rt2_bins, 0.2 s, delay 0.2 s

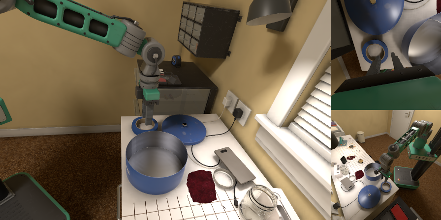R 452 508 89, 0 1 -100, 79 -61 0, 36. Camera 776 53 503, -40 73 -55, 83 54 12

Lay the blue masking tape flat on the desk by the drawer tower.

0 117 118 147 129 129 129 78
